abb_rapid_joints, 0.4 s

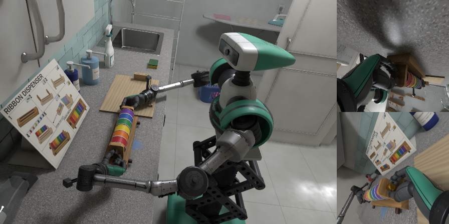R joints 31 52 -42 107 124 -16 26, 520 -56 983, 0 100 0, 99 0 -14, 17, tips 14 31 124, 24 63 126, 6 63 125, -10 40 63, -21 39 57. L joints 66 48 -47 55 121 -112 120, 520 259 985, 0 -100 0, 55 0 83, 16, tips 15 -32 124, 24 -62 125, 6 -63 124, -10 -40 62, -21 -40 56. Torso joints 250. Base. Camera 370 938 1725, -4 -81 -59, -99 -5 13
T_ROB_R: MoveAbsJ [31.0,51.8,-41.8,107.4,124.0,-15.5,26.0], vmax, fine, tool0;
T_ROB_R: g_MoveTo 17.2;
T_ROB_R: Set_thumb [14.4,30.6,124.3];
T_ROB_R: Set_index [23.6,63.0,125.7];
T_ROB_R: Set_middle [5.7,62.5,124.6];
T_ROB_R: Set_ring [-9.7,39.9,62.8];
T_ROB_R: Set_little [-20.8,39.5,56.7];
T_ROB_L: MoveAbsJ [66.0,47.6,-47.2,55.1,121.2,-111.9,120.3], vmax, fine, tool0;
T_ROB_L: g_MoveTo 15.5;
T_ROB_L: Set_thumb [15.0,-31.9,123.9];
T_ROB_L: Set_index [24.2,-62.1,125.4];
T_ROB_L: Set_middle [5.5,-62.6,124.3];
T_ROB_L: Set_ring [-9.6,-40.2,62.1];
T_ROB_L: Set_little [-20.7,-39.6,55.7];
Set_torso [250.2];
Set_base [0.0,0.0,0.0];

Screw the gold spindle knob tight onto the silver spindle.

T_ROB_R: MoveAbsJ [63.9,61.4,-72.1,108.4,111.5,-23.4,82.5], vmax, fine, tool0;
T_ROB_R: g_MoveTo 2.4;
T_ROB_R: Set_thumb [17.7,52.3,117.2];
T_ROB_R: Set_index [21.6,50.9,122.0];
T_ROB_R: Set_middle [5.4,53.7,120.8];
T_ROB_R: Set_ring [-9.7,39.8,59.3];
T_ROB_R: Set_little [-21.0,40.0,53.7];
T_ROB_L: MoveAbsJ [55.6,59.2,-42.2,74.9,120.7,-91.0,101.8], vmax, fine, tool0;
T_ROB_L: g_MoveTo 0.5;
T_ROB_L: Set_thumb [16.0,-45.7,120.0];
T_ROB_L: Set_index [22.2,-52.8,123.4];
T_ROB_L: Set_middle [6.4,-56.4,122.9];
T_ROB_L: Set_ring [-9.6,-40.7,57.9];
T_ROB_L: Set_little [-20.8,-39.8,53.1];
